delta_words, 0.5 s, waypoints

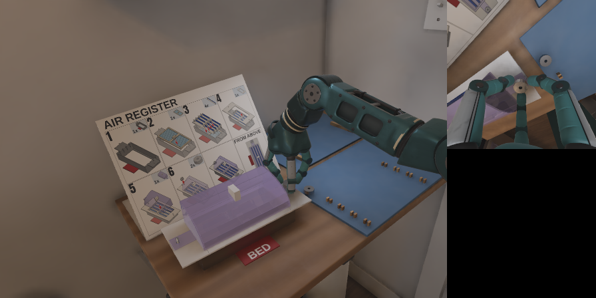R 104 452 610, -1 100 0, 83 1 -56, 29, tips 0 -23 152, 18 11 152, -21 12 153. Base. Camera 525, -6 49 87, 99 12 0

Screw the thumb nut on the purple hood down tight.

R left 2 up 17 near 1 tipnear 2 tipleft 2 close 8t500505500i497499500m505497500 B500500500
